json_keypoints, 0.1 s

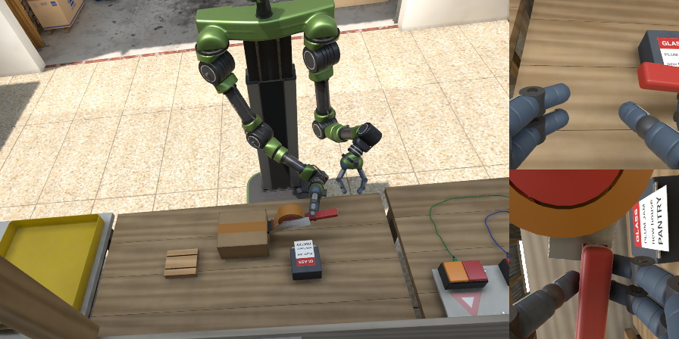R 603 131 950, 97 -23 -10, -10 0 -99, 16, tips 0 -17 144, 12 18 146, -12 14 145. L 540 298 1024, 72 -6 -69, -8 -100 0, 40, tips 0 29 145, 12 -28 147, -12 -28 147. Base. Camera 1436 31 2273, -64 -8 -76, 1 99 -12
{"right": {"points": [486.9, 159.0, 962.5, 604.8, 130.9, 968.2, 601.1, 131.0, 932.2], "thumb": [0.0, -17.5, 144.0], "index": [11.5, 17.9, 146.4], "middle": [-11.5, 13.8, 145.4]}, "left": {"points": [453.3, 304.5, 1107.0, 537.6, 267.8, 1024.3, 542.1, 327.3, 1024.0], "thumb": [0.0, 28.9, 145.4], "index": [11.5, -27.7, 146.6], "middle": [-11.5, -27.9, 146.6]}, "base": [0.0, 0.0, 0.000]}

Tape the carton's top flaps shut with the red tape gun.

{"right": {"points": [486.6, 157.3, 955.3, 603.8, 129.3, 953.7, 601.5, 128.9, 932.9], "thumb": [0.0, 5.2, 133.4], "index": [11.5, -6.5, 135.4], "middle": [-11.5, -3.6, 138.0]}, "left": {"points": [453.1, 304.0, 1107.2, 537.4, 267.2, 1024.5, 541.9, 327.1, 1024.2], "thumb": [0.0, 29.3, 145.1], "index": [11.5, -28.0, 146.7], "middle": [-11.5, -28.3, 146.6]}, "base": [0.1, -0.1, 0.000]}
